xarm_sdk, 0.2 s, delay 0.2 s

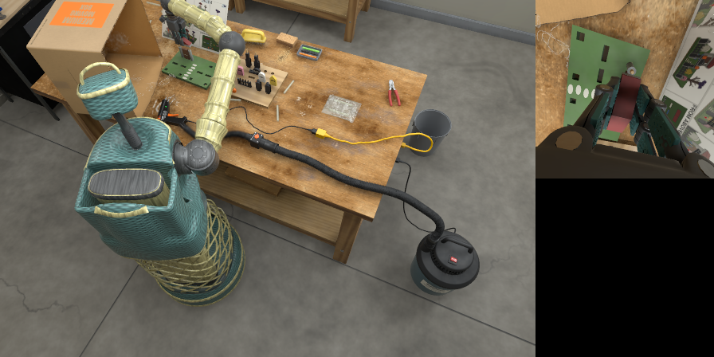R 904 -3 1025, 0 0 -100, 89 -47 0, 25. Base. Camera -813 -591 2486, 50 6 -86, 2 -100 -6
arm.set_servo_cartesian([903.6, -2.8, 1025.2, -179.9, 0.0, 62.3])
arm.set_gripper_position(191)
base.move(0.0, 0.0, 0.0)

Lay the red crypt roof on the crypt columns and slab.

arm.set_servo_cartesian([911.3, 5.6, 1007.8, -180.1, -0.1, 62.3])
arm.set_gripper_position(126)
base.move(0.1, 0.0, 0.0)
